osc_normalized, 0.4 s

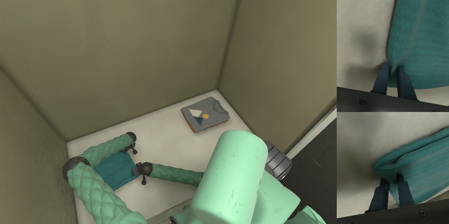R 653 76 23, 55 19 -81, 10 95 29, 17. L 831 61 20, 24 26 -94, 9 95 29, 16. Base. Camera 53 214 1404, 49 -36 -79, -62 -79 -2

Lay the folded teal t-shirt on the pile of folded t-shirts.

[0.001, 0.016, 0.005, 0.059, -0.014, 0.012, 0.86, 0.001, 0.015, 0.006, 0.056, -0.002, 0.000, 1.00, 0.000, 0.000, 0.000]
